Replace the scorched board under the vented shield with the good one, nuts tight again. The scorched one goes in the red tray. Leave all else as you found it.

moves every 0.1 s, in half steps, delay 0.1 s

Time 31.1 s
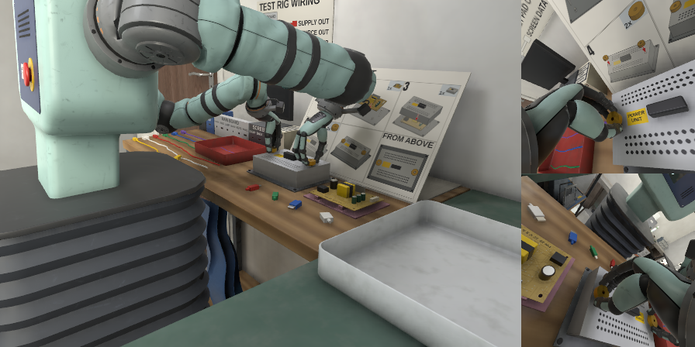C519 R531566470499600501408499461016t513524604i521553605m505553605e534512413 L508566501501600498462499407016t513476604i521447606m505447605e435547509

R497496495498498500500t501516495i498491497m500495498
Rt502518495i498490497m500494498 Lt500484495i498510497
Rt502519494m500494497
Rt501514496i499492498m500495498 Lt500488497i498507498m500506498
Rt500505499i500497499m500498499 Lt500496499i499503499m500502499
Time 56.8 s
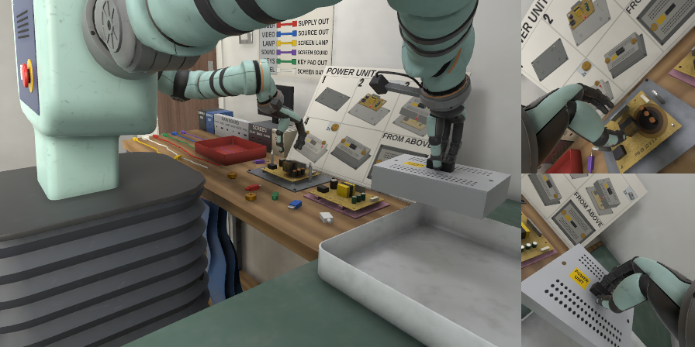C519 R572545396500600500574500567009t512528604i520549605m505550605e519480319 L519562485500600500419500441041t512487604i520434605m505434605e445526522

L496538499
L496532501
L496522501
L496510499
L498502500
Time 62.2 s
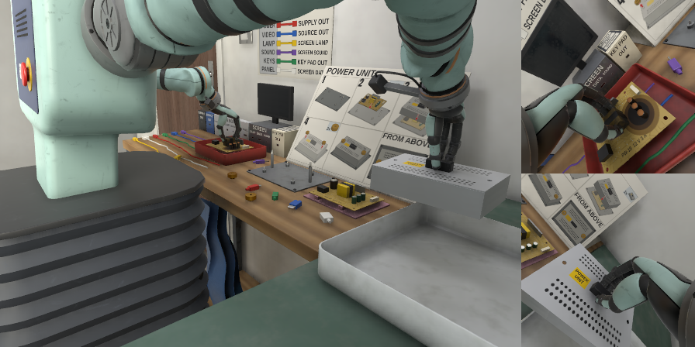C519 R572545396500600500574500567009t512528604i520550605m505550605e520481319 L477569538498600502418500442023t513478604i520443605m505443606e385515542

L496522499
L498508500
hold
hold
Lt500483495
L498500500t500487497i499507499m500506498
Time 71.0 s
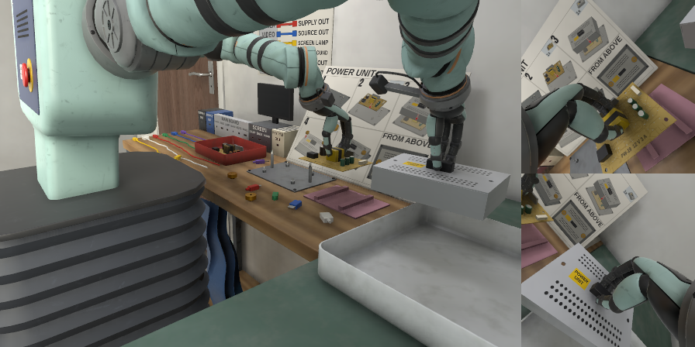C519 R572545396500600500574500567009t511528604i520549605m505550605e520481319 L539554452501600500419501441023t513479604i520443605m505443605e474497493

L435488601
L436488599
L438488595
L447500583
L460518561
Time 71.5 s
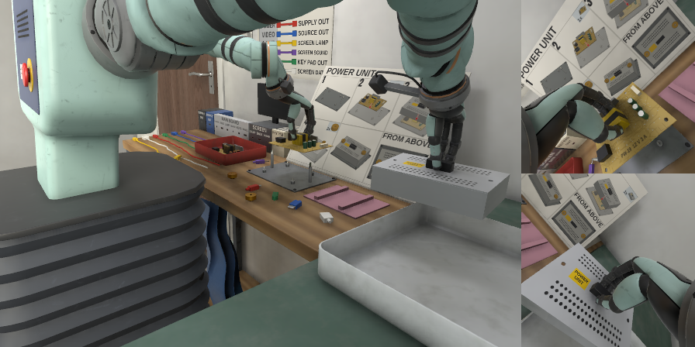C519 R572545396500600500574500567009t511528604i520549605m505550605e519480319 L523552478501600500419501441023t513479604i520443605m505443605e459494520

Rt503517494i498491497 L474538535
L489556514
L497560503
L498548502
L496528501
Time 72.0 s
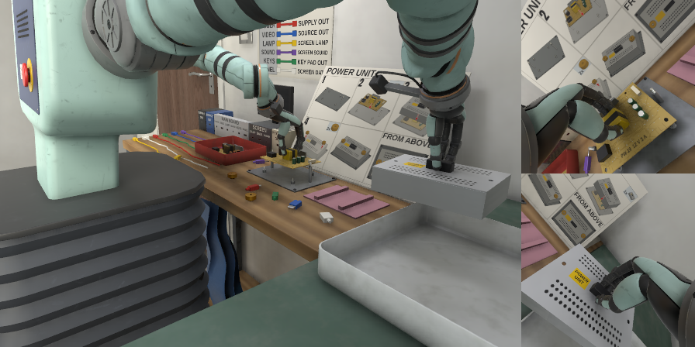C519 R572545396500600500574500567009t512528604i519549605m505550605e519481319 L519565485500600500420500441023t513479604i520443605m505443605e452502526

L494510501500500500500
hold
hold
hold
L500500500
L502506500
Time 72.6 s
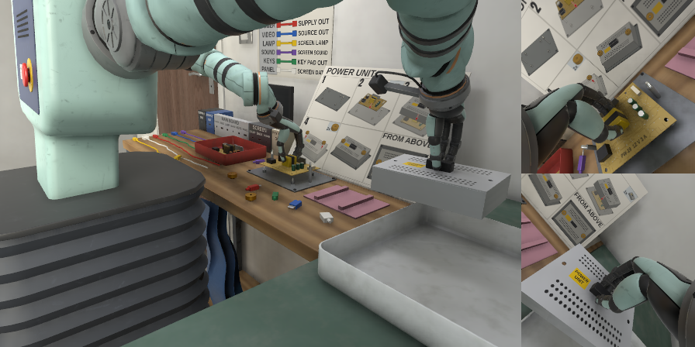C519 R572545396500600500574500567009t512528604i519549605m505550605e519481319 L519568485500600500420500441023t513479604i520443605m506443605e452504526

L500510500
L498508500
L498508502
L498506502
L496502499
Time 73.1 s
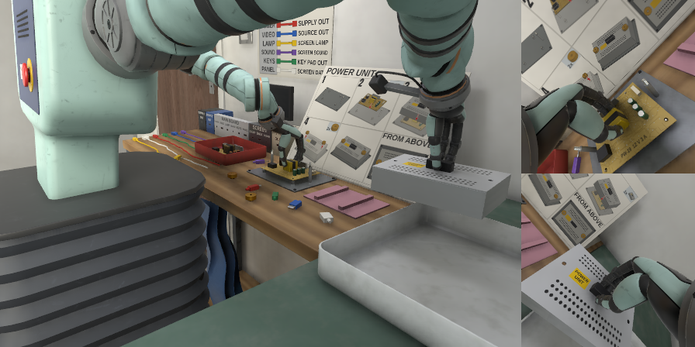C519 R572545396500600500574500567009t512528604i519549605m505550605e519481319 L520571485500600500420500441023t513479604i520443605m505443605e452507525

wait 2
Lt501487497i499507498m500506498
Lt500496499i500502499m500502499
Lt500501500i500499500m500499500
Lt500501500i500499500m500499500
Lt500502500i500498500m500498500
Lt500502500i500498500m500498500
Lt500505500i500494500m500494500
hold
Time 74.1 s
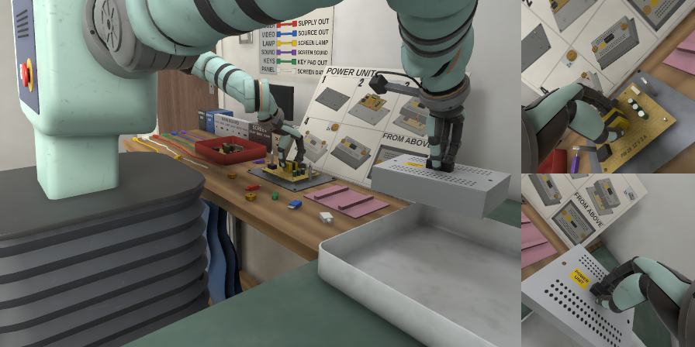C519 R572545396500600500574500567009t512528604i519549605m505550605e519481319 L520572485500600500420500441029t512482604i520441605m506440605e452507525

hold
hold
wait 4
R496494499 L498494502
L498478502
L496460501e503470505
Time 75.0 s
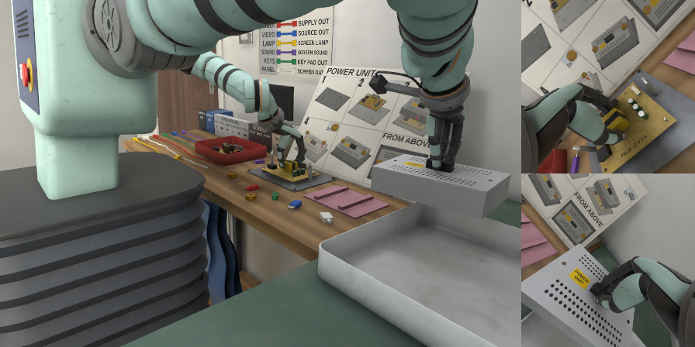C519 R572545396500600500574500567009t512528604i519549605m505550605e519480319 L520572485500600500420500441038t512486605i520436605m506436605e452507525

L485448503500508500500
R495494503 L471446510500516500500
R486494517 L440464522500532500500
R474494537 L411484532500550500500
R457492566500502500500 L395494539500560502500
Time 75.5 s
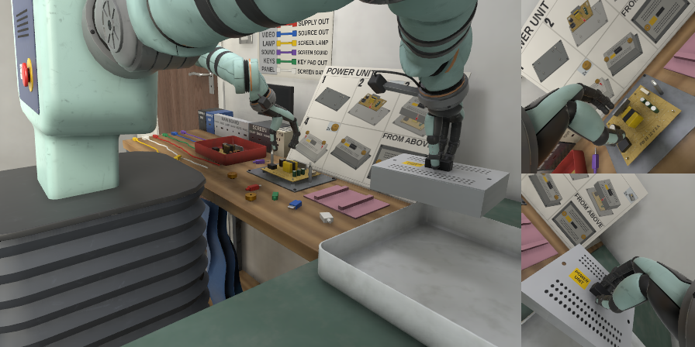C519 R572545398500600500575500567009t512528604i519549605m505550605e520482319 L513561487500600500412500452038t512486605i520436605m506436605e445499533

R444492588500504500500 L387496541500564502500
R437494601 L382496542498566502500
R436494605502504500500 L385496541498566502500
R436494605 L389496539500564502500e374436507
R436494605500504498500 L396496535500560502500e397430494
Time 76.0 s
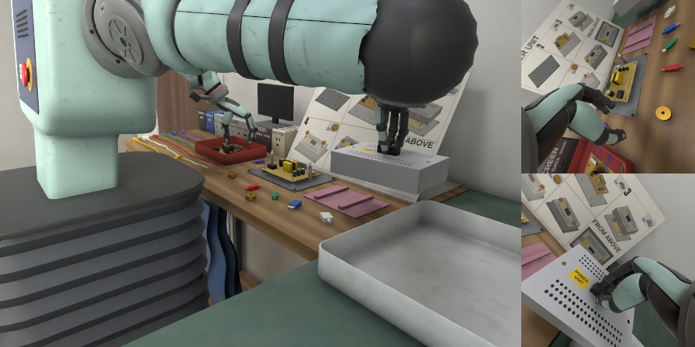C519 R557545421500600500577500564009t512528604i519549605m505550605e532503332 L483560498500600500401500510038t512486605i520436605m506435605e407491547

R434494604500504498500 L423494526498544502500
R435492603502504500500 L453496518498528500500
R437494603502504500500 L477498509
R437494603500504500500
R437494603e497514635
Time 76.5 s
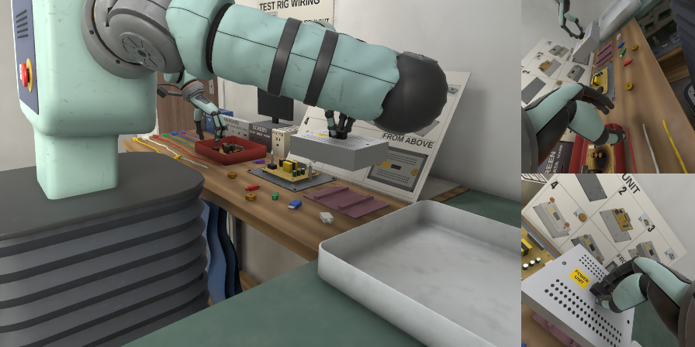C519 R540544451500600501579499561009t512528604i519549605m505550605e542514366 L466559505501600500410501545038t512486605i520436605m506435605e388479545

R437494603502504500500 L497498497
R438492599
R441496592502504500500
R455516568
R470536543
